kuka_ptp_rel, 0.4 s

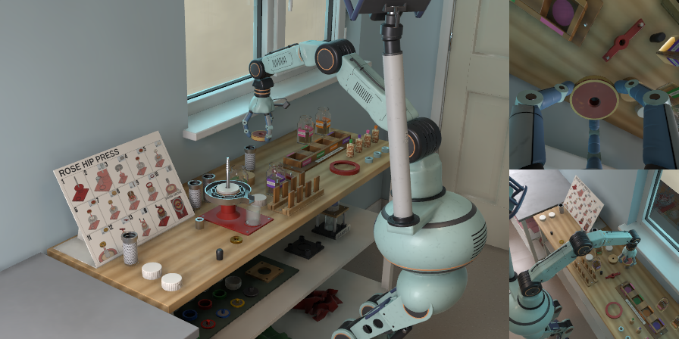R joints 10 43 61 2 66 -104, 610 -109 148, 0 0 -100, -6 100 0, 68, tips 0 -41 146, 37 21 146, -37 22 146. Torso joints 240. Base. Camera -809 1884 1041, 54 -74 -39, -81 -59 1

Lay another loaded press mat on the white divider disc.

PTP_REL {A1 -9.26, A2 -9.49, A3 13.14, A4 -1.88, A5 -3.74, A6 5.14}
GRIP(53.5)
